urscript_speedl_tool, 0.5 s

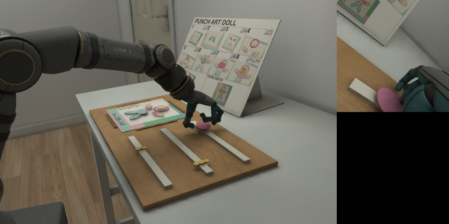R 69 324 710, 0 100 0, 98 0 19, 30, tips 12 10 91, 13 69 91, 5 37 62. Camera 1129, -3 36 93, 100 7 0

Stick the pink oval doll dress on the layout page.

speedl(in_tool([0.000, -0.001, 0.001, 0.00, 0.00, 0.00]), a=5)
rq_move(190)
set_thumb([0.003, 0.014, 0.000])
set_index([0.001, -0.016, 0.000])
set_middle([0.000, 0.000, 0.002])
